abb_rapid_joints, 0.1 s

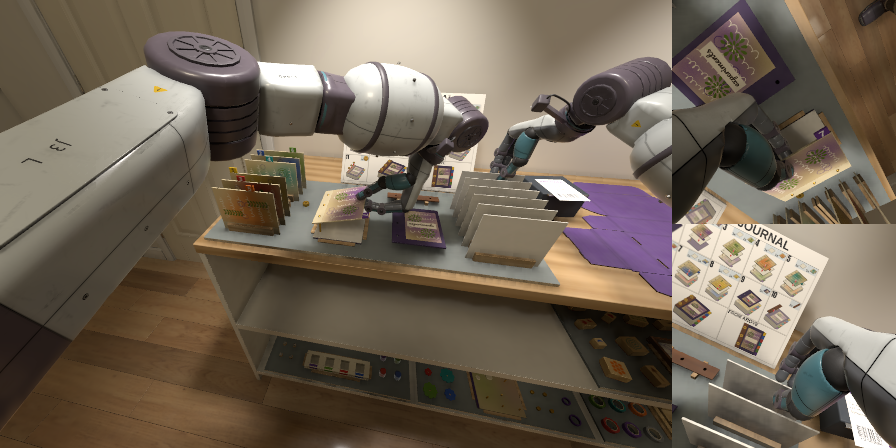R joints 111 49 -56 89 -117 73 -143, 915 -289 130, 5 17 -98, 100 0 6, 13, tips 22 42 153, 30 75 155, 6 75 154. L joints 139 7 -108 71 90 -108 -31, 797 43 87, 1 95 -33, 0 33 95, 0, tips 22 -49 153, 29 -67 154, 6 -67 154. Torso joints 272. Base. Camera 265 16 414, 78 15 -61, 18 -98 0
T_ROB_R: MoveAbsJ [110.6,49.4,-56.3,89.4,-116.9,72.8,-142.5], vmax, fine, tool0;
T_ROB_R: g_MoveTo 12.6;
T_ROB_R: Set_thumb [21.5,41.7,152.9];
T_ROB_R: Set_index [29.6,74.5,154.6];
T_ROB_R: Set_middle [6.4,74.8,154.3];
T_ROB_L: MoveAbsJ [138.6,6.5,-108.5,70.5,90.1,-107.8,-31.1], vmax, fine, tool0;
T_ROB_L: g_MoveTo 0.0;
T_ROB_L: Set_thumb [21.6,-48.6,152.8];
T_ROB_L: Set_index [29.4,-67.0,154.3];
T_ROB_L: Set_middle [6.3,-67.5,154.1];
Set_torso [272.0];
Set_base [0.0,0.0,0.0];

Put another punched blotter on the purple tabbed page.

T_ROB_R: MoveAbsJ [110.3,49.5,-56.4,89.5,-117.0,72.4,-142.4], vmax, fine, tool0;
T_ROB_R: Set_thumb [21.7,42.1,153.0];
T_ROB_L: MoveAbsJ [138.3,6.5,-108.5,70.5,89.9,-107.7,-31.0], vmax, fine, tool0;
T_ROB_L: Set_thumb [22.6,-60.3,148.7];
T_ROB_L: Set_index [29.7,-60.0,152.0];
T_ROB_L: Set_middle [5.7,-63.6,151.8];
Set_base [0.2,-0.1,0.0];
